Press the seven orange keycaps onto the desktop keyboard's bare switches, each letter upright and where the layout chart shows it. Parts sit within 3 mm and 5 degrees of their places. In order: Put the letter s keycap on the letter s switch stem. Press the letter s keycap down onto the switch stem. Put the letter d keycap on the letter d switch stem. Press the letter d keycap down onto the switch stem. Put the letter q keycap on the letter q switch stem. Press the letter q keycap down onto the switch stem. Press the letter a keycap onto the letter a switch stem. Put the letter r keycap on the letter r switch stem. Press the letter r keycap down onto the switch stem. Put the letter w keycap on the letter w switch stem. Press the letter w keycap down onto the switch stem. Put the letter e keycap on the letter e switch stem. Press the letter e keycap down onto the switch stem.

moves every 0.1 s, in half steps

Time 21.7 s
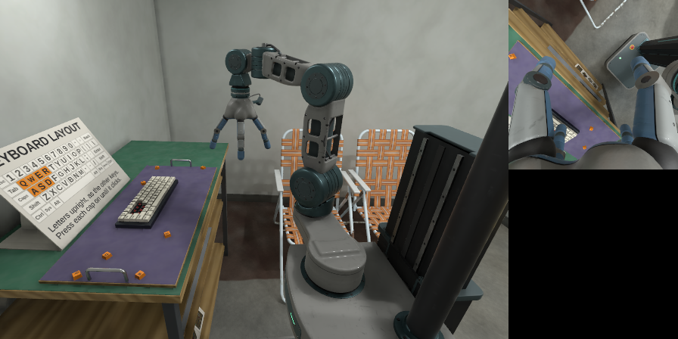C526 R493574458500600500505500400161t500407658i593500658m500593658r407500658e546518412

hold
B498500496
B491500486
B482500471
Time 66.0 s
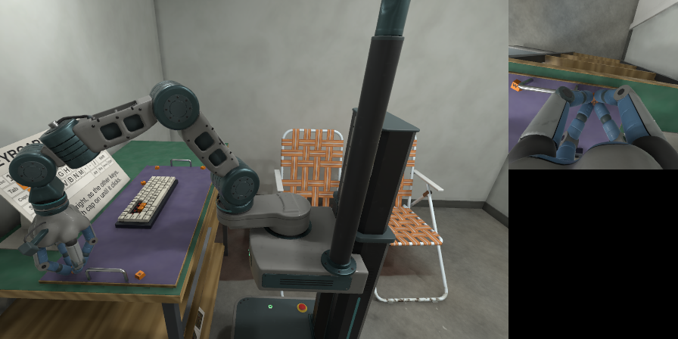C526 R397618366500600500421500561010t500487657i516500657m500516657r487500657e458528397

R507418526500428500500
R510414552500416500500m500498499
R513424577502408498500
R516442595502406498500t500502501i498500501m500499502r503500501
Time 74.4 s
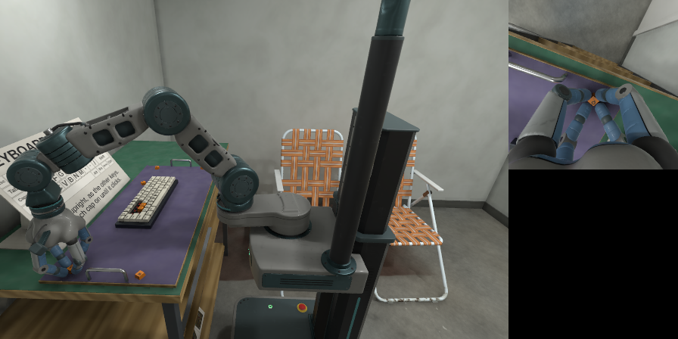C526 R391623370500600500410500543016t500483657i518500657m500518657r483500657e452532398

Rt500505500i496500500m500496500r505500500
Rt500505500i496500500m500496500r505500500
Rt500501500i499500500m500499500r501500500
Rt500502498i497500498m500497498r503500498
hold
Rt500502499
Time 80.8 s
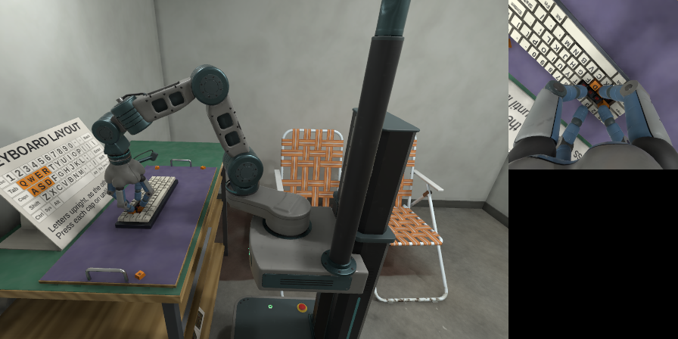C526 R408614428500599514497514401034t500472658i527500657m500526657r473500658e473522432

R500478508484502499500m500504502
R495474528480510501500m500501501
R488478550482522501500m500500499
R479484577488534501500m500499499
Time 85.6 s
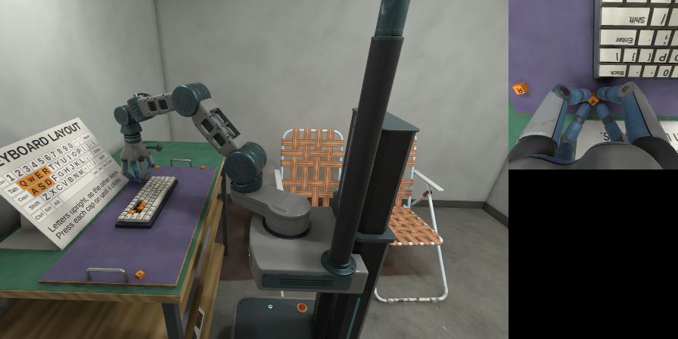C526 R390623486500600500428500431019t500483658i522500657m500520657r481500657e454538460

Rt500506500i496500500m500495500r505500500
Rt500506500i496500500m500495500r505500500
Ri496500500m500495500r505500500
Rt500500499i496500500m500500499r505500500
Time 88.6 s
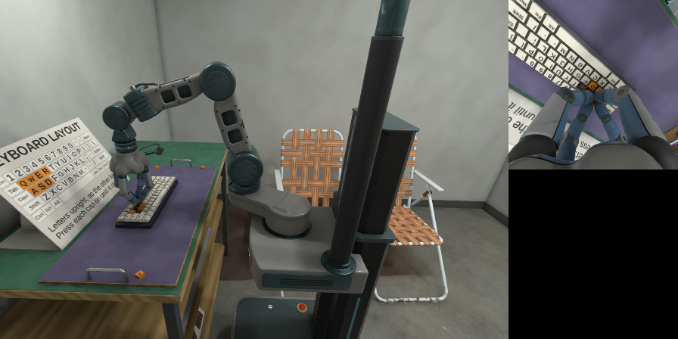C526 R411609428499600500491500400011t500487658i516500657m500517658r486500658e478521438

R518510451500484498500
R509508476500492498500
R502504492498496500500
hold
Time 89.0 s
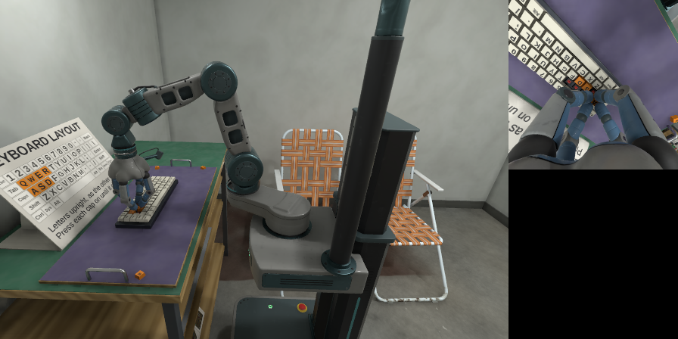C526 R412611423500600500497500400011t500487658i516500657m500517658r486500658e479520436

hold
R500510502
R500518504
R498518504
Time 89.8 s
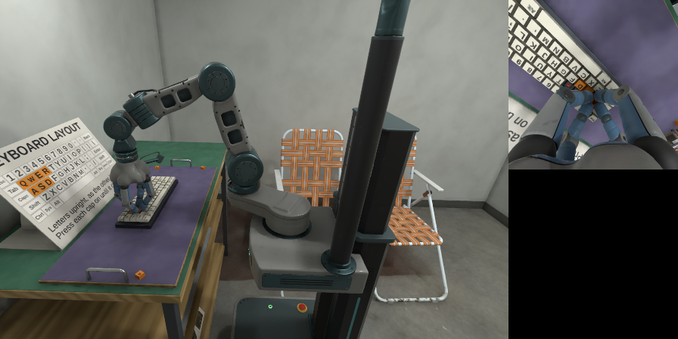C526 R412614424500600500497500400011t500487658i516500657m500517658r486500658e477521436

Rt500499500i501500500m500501500r499500500
Rt500497500i503500500m500503500r497500500
R502498500t500495500i505500500m500505500r495500500
R500496500t500486500i513500500m500512500r487500499
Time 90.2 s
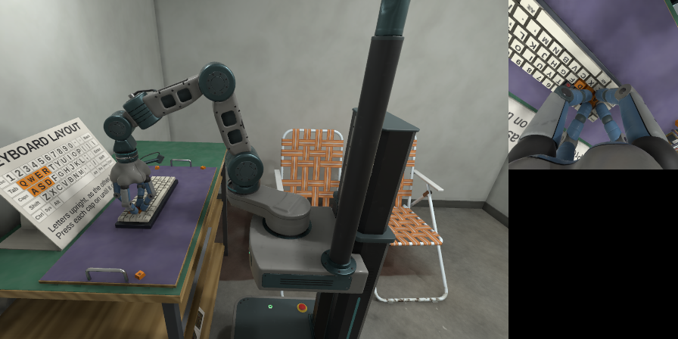C526 R412614424500600500497500400019t500483658i520500658m500521658r482500658e477521436

R500494500i509500500m500508499r489500499
Rt500492499
R500498500
Rr499500500
hold
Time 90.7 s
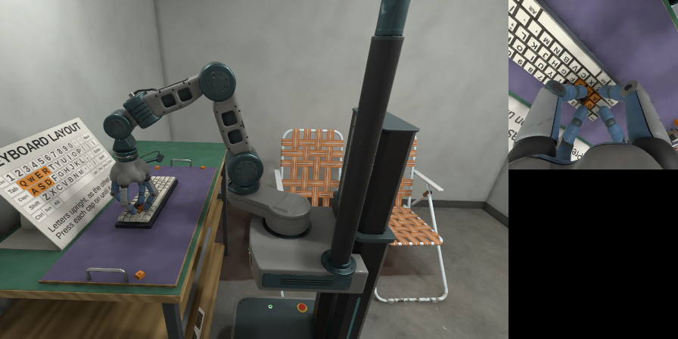C526 R412614424500600500497500400036t500472657i527500658m500528657r472500658e478521436

R500498502502500500500
R502494510508500500500
R501490520516500499500
R503492524520500499500
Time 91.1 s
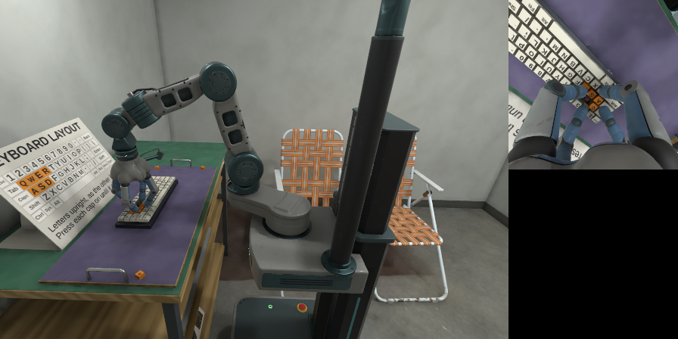C526 R412612427500600507497507400037t500472657i527500658m500528657r472500658e478520435

R501496524520500499500
R501504516
R500512506506500500500
R500516502
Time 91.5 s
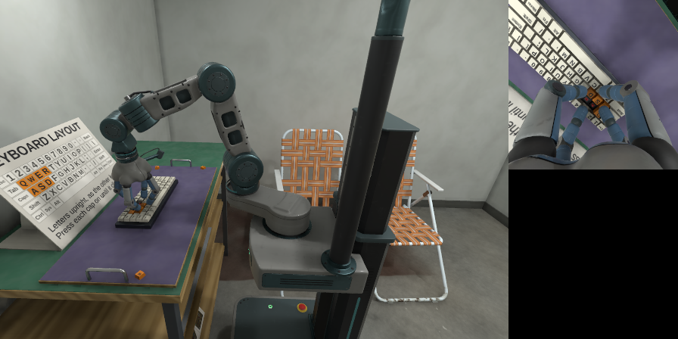C526 R413613430501599514497514401037t500472657i527500658m500528657r472500658e477521433

R500512498
hold
R502504500m500501501
R502504502
Rm500502502
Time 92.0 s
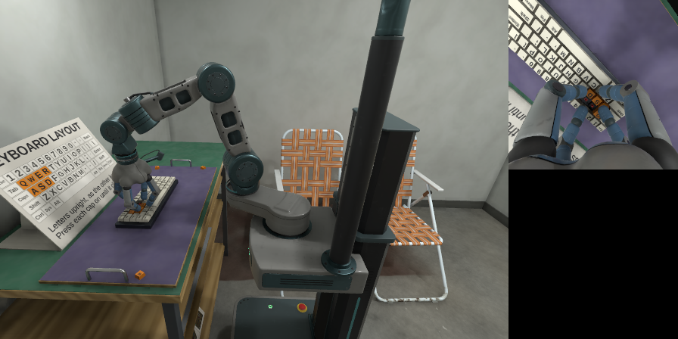C526 R412614430500599514497514401035t500472657i527500658m500526656r472500658e477521433

R502502502498500500500
R502490502492500500500m500503502
R500478508484502499500
R495476528482510501500m500501500
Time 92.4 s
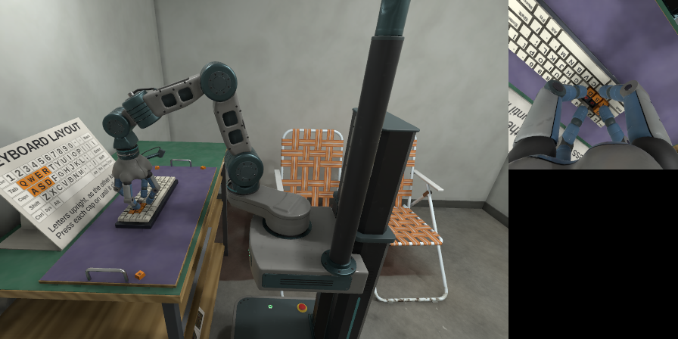C526 R412611431500600507496507400037t500472657i527500658m500528658r472500658e478520435

R492484554482522501500
R485492579488534501500
R482496599494542500500
R479498607498546500500
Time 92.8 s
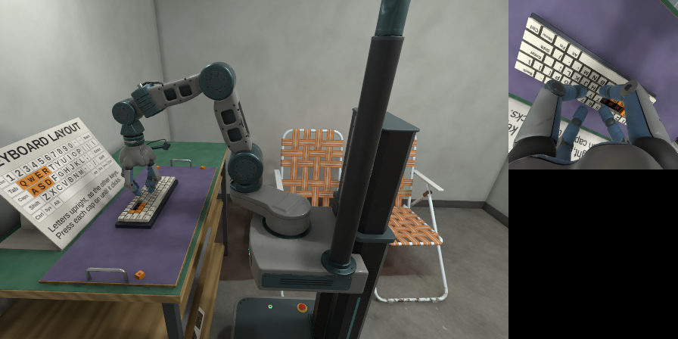C526 R409610448500600500470500405037t500472657i527500658m500528658r472500658e478521443

R479500611500548500500
R479502609502548500500
R479504609502546500500
R479504607500546502500
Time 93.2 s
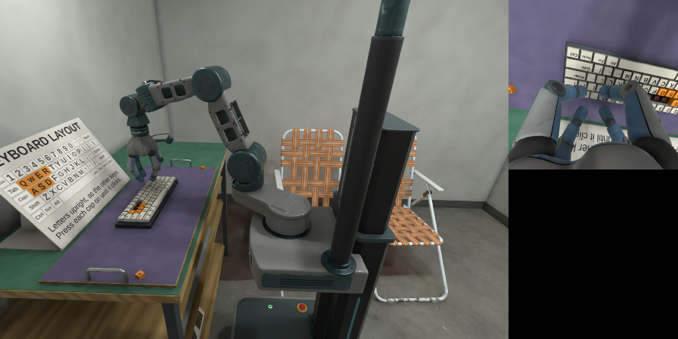C526 R405610471501600500439500420037t500472657i527500658m500528658r472500658e472524451

R479506609500546502500
R479506609502546500500
R479508607502546500500
R480512605502548502500
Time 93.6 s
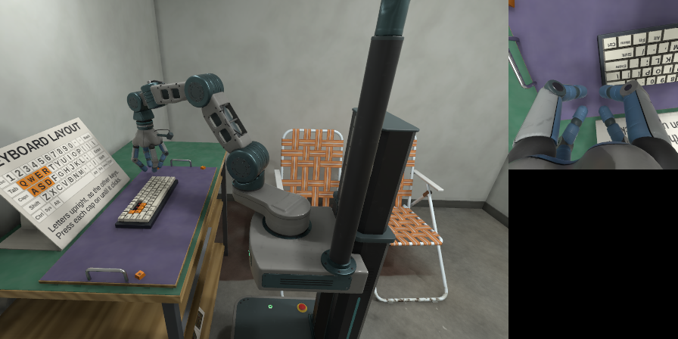C526 R401612494501600500416500446037t500472657i527500658m500528658r472500658e465531462

R480516605502546502500
R480520597502542500500
R482522583502538500500
R487524560502530502500
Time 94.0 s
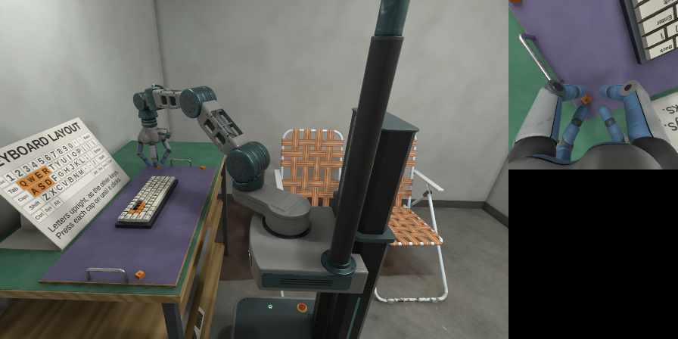C526 R397616514501600500404501474037t500472657i527500658m500528658r472500658e457542473

R492526538500520502500
R495516518500510502500
R498506506
hold
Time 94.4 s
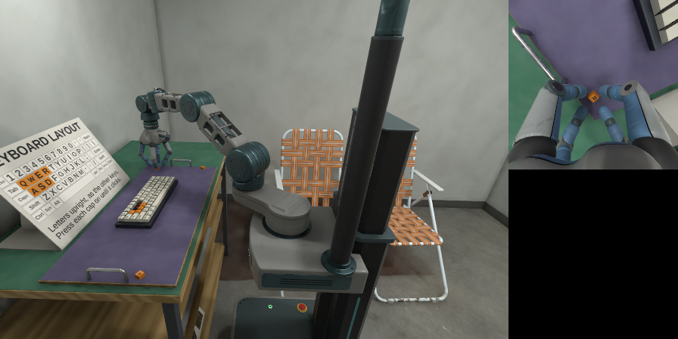C526 R397619518500600500402500480037t500472657i527500658m500528658r472500658e455547476

R500500498502500500500
hold
hold
R498508502500502500500t500504500i496500500m500495500r505500500
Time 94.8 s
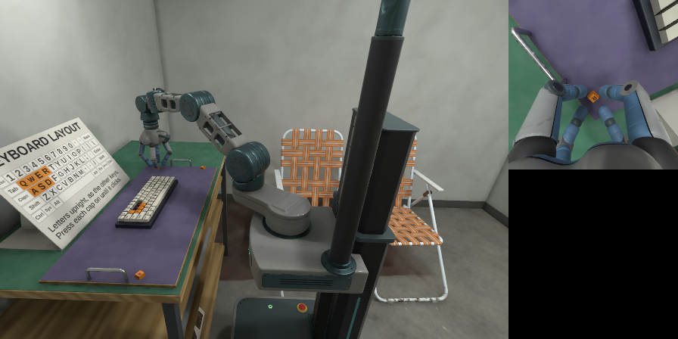C526 R397619517500600500402500480037t500472657i527500658m500528658r473500658e455546476

R494516504
R494518502t500499500i499500499m500498499r501500499
R498512500t500502500i496500499m500496499r503500499
R502508500t500504500i495500500m500495500r505500500
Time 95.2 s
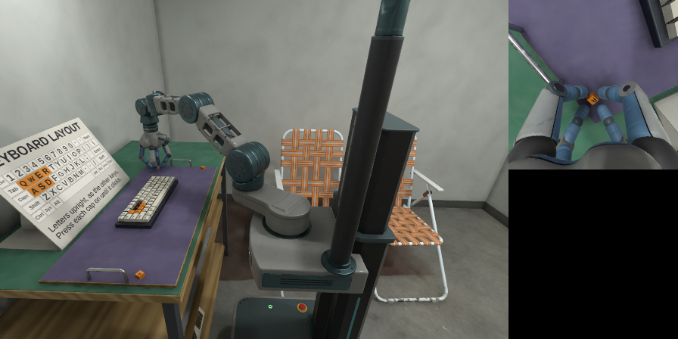C526 R396622518500600500402500481029t500475657i523500657m500523657r477500657e454548476

R500504500i496500500m500496500r504500500
R500502500t500504500i496500500m500496500r504500500
Rt500504500i496500500m500495500r504500500
Rt500504500i496500500r504500500
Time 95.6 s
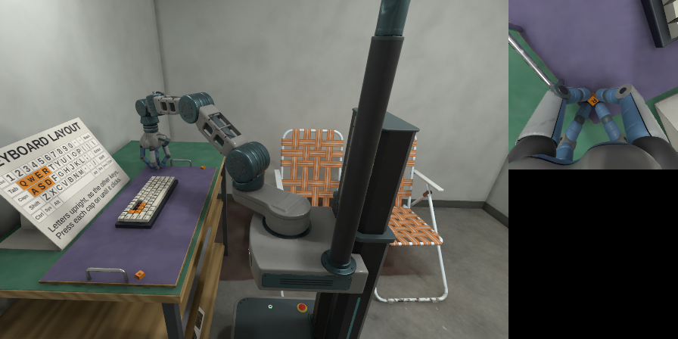C526 R396623518500600500402500481017t500481657i518500657m500517657r482500657e454548476

Rt500505500i496500500m500496500r504500500
Rt500505500i496500500m500495500r504500500
Rt500505500i496500500m500495500r504500500
Rt500501499i499500499m500498499r501500499
Rt500502498i497500498m500497497r502500498
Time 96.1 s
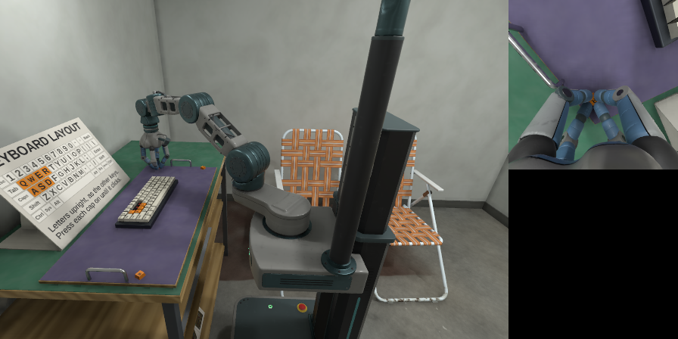C526 R396623518500600500402500481011t500485658i515500658m500515658r485500658e454548476

hold
Rt500502499i498500499m500497498
hold
R500496500
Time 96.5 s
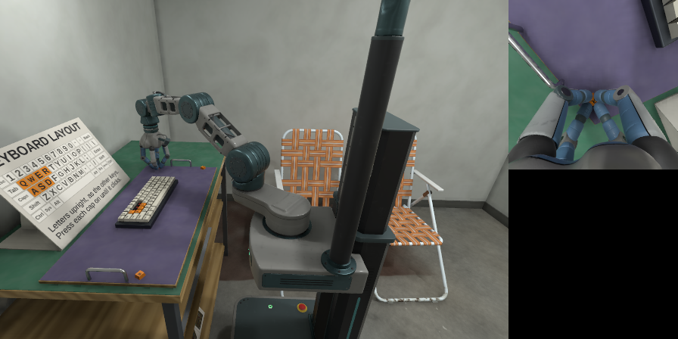C526 R396623518500600500402500481011t500484657i515500657m500515657r485500657e454548476

R500490500
R500484500
R500480500
R500486500
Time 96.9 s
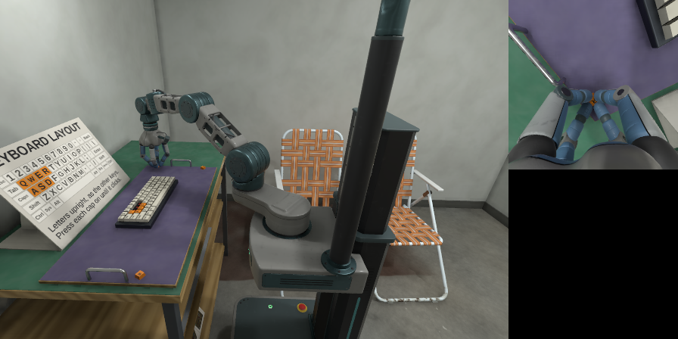C526 R396620518500600500402500481011t500484657i515500657m500515657r485500657e455547476

hold
hold
R503488484500502500500
R506478464500504500500
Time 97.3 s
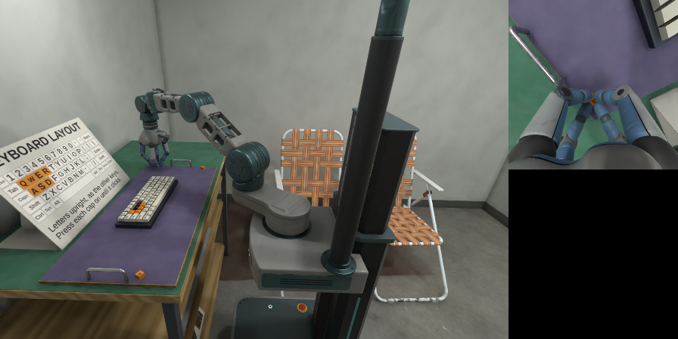C526 R396619517500600500402500482011t500484657i515500657m500515657r485500657e455546475

R509472434500506500500
R514476410500506500500e530442451
R517478393500508500500
R521480385498510498500
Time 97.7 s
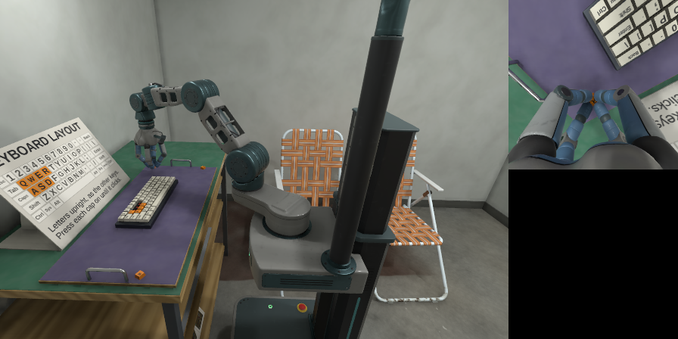C526 R398613499499600501401499486011t500484657i515500657m500515657r485500657e461534465

R519484379498508498500
R517488377498508498500
R519488379498510500500
R519490379498510500500
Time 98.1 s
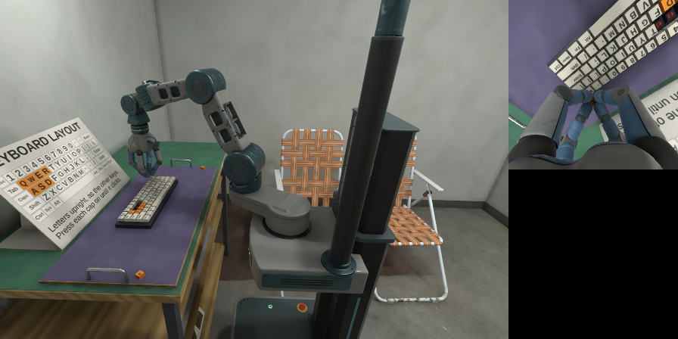C526 R402611474499600500400499493011t500484657i515500657m500515657r485500657e468525451

R519492379500508498500
R517494381500508498500
R517498389498508498500
R516500403498508498500
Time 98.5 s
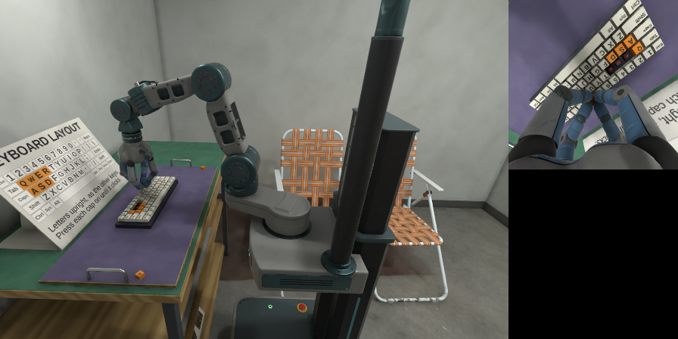C526 R406609451499600501400499499011t500484657i515500657m500515657r485500657e474521439

R511504424
R508508446498504500500
R505506474
R502502492
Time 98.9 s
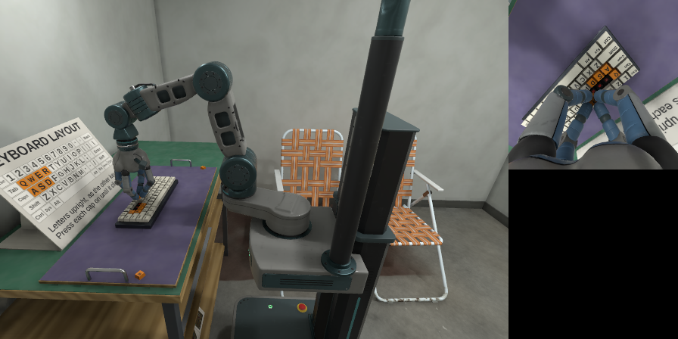C526 R408610437500600500400500503011t500484657i515500657m500515657r485500657e476520434

hold
hold
R498510502
R498520502
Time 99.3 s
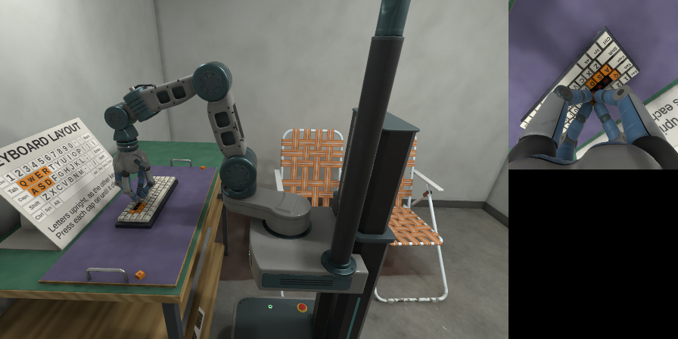C526 R408612437500600500400500503011t500484657i515500657m500515657r485500657e475520434

R500520502
R500512500
R500506500
Rm500498500r501500500
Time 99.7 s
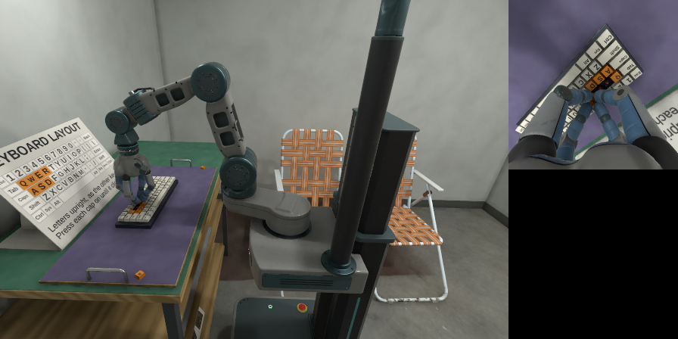C526 R408615437500600500400500503012t500484657i515500657m500515657r485500657e474521434

R500502500t500501500i499500500m500499500
Rt500499500i501500500m500501500r499500500
Rt500496500i503500500m500503500r497500500
R500498500t500494500i505500500m500505500r495500500
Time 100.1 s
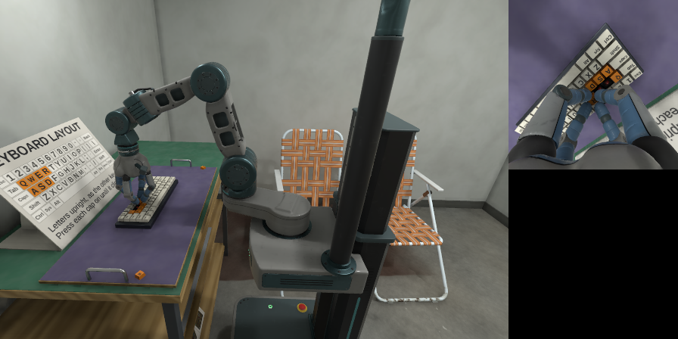C526 R408615437500600500400500503016t500482657i517500657m500517657r483500657e474521434

R500496500t500490500i511500500m500511500r490500500
R500494500t500492500r491500500
hold
R500498500
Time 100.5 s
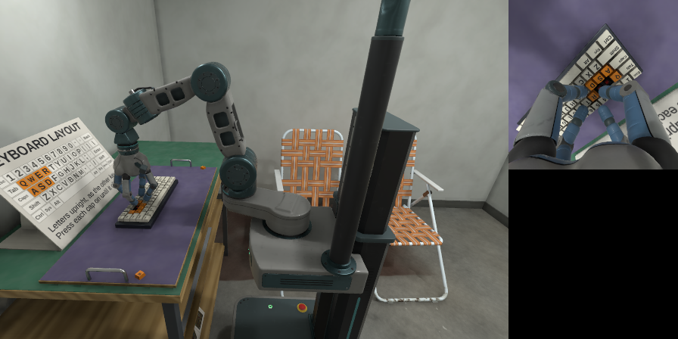C526 R408614437500600500400500503034t500473657i526500657m500526657r474500657e474521434

hold
hold
R512494501500500492500
R526488499501500484500
R530490499501500480500
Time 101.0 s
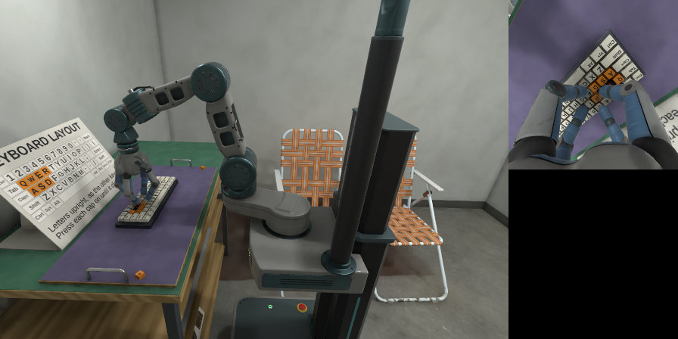C526 R411613437505600500400505503035t500473657i527500657m500527658r473500657e474521434

R528496499499500480500
R518506499
R506512500500500496500
R502514500
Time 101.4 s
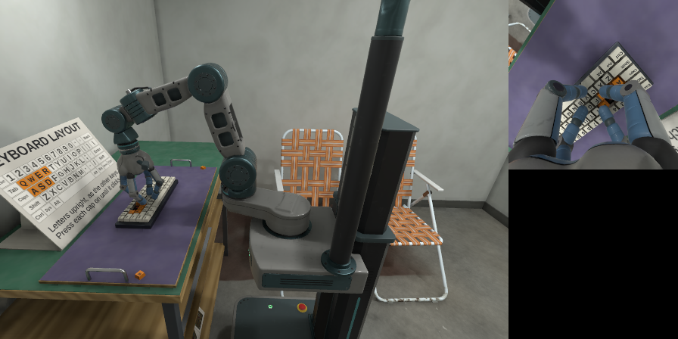C526 R415613436514599499401514503035t500473657i527500657m500527658r473500657e472521434

R500512500
hold
R502506500500500498500
Rm500502501
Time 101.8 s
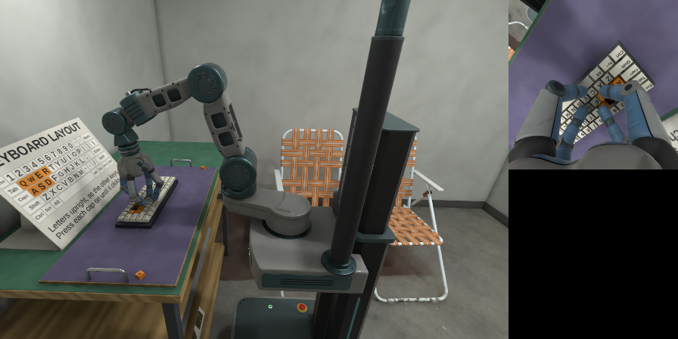C526 R414614436514599500401514503034t500473657i527500657m500526657r473500657e472521434

R502504500
R502502500500500500500
R502490500500500506500
R504476496499500514500m500503501
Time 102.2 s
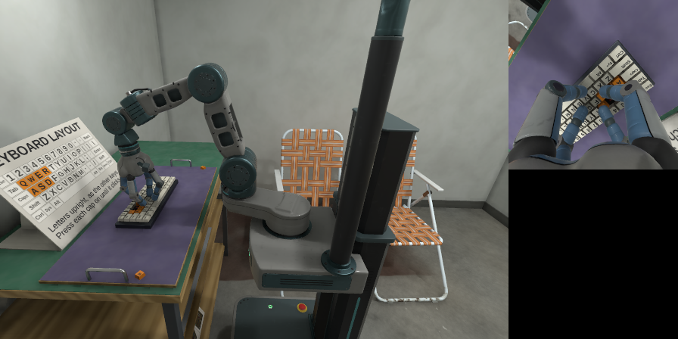C526 R415614436513599500401513503035t500473657i527500657m500527657r473500657e473521434

R511474474501506520500m500501500
R518480447501512518500
R526486415502516510500m500499500e549492476
R531488393500520504500
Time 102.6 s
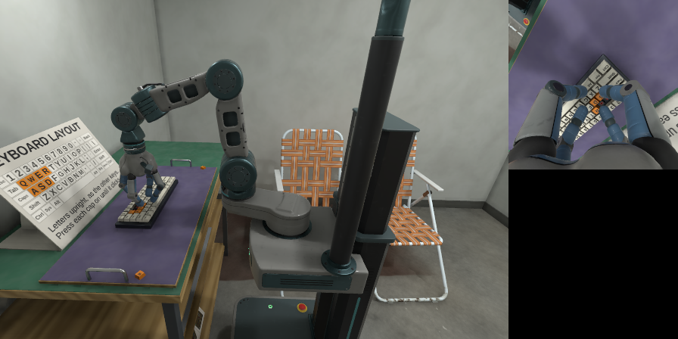C526 R417610429501600500400501509036t500473657i527500657m500528657r473500657e485518430

R533490383500522500500
R533490381500522498500
R535494381498522498500
R535496383498524500500
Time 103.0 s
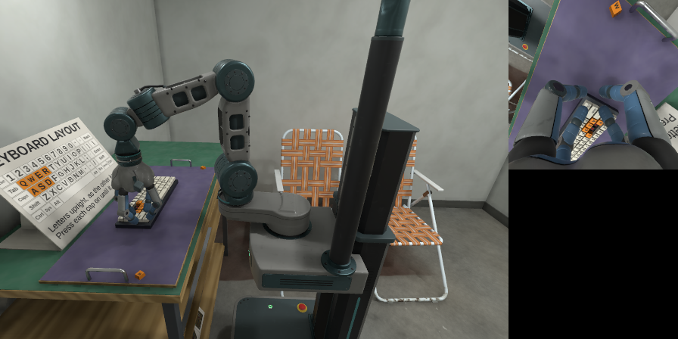C526 R425607401500600501404500527036t500473657i527500657m500528658r473500657e489518422

R533498383500524500500
R533500383500522500500
R531504393498520500500
R528506407498518500500
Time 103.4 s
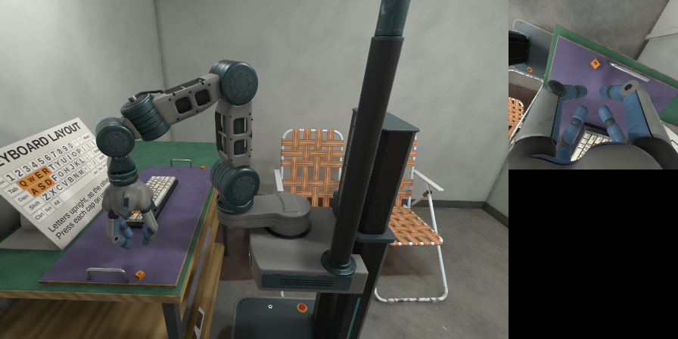C526 R432607377500600501409499542036t500473657i527500657m500528658r473500657e490518412

R521512429498514500500
R514516451498510500500
R507510476
hold
